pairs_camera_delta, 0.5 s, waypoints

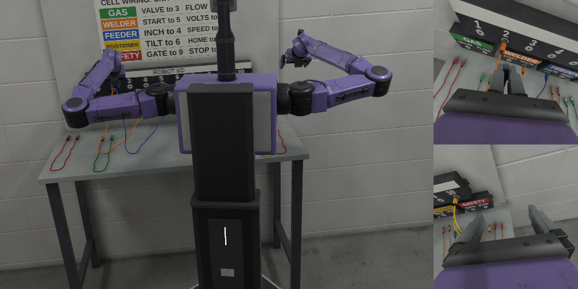R 334 -350 2010, -3 21 98, 100 -8 5, 94. L -448 -266 2036, -13 36 92, 97 -15 19, 14. Base. Camera 1628, -6 -91 -41

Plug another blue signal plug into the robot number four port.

R: position x=-1 y=+0 z=+1 | L: position x=+107 y=-9 z=+54 rotation rx=+0.3 ry=+6.5 rz=+2.9 grip=-14 | base forward=+0 left=+0 turn_left=+0.0
